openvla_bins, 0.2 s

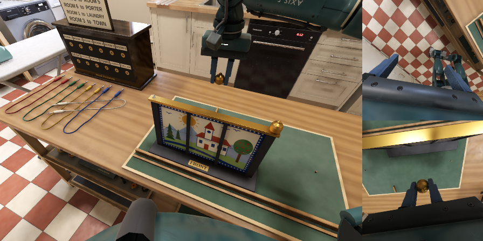R 109 -118 496, 1 71 70, -96 -19 21, 26. L -420 53 235, 0 71 71, 98 -14 14, 110. Base. Head -11 45. Camera 1338, 0 -71 -71

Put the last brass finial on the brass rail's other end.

91 130 126 128 85 87 1 128 128 128 128 128 128 255 128 128 128 128 128
